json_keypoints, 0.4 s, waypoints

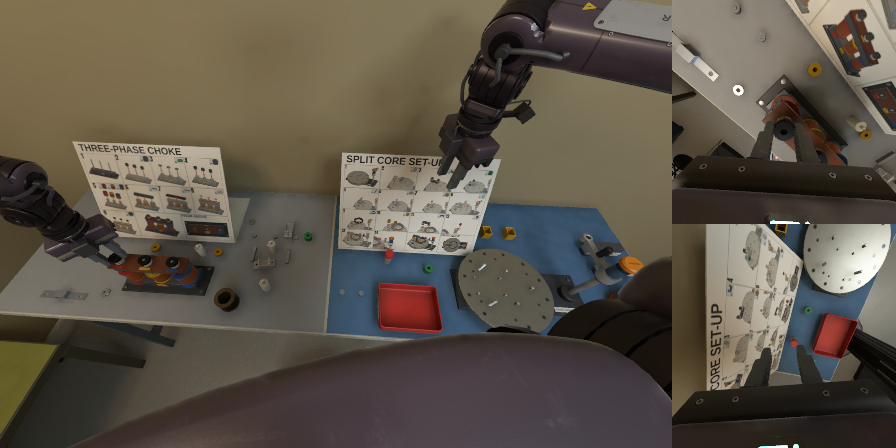R 455 -355 313, 0 0 -100, -100 0 0, 33. L 547 465 134, 0 0 -100, 40 -91 0, 26. Base. Camera 125 -17 707, 55 -14 -82, -24 -97 0
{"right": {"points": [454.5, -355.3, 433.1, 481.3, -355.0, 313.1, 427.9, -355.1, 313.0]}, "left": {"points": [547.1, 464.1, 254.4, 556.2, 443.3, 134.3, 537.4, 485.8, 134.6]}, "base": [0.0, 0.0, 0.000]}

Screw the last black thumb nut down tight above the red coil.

{"right": {"points": [455.2, -355.2, 432.9, 481.9, -354.9, 312.9, 428.5, -355.0, 312.9]}, "left": {"points": [547.7, 464.1, 252.5, 539.7, 447.5, 132.4, 556.0, 481.2, 132.5]}}
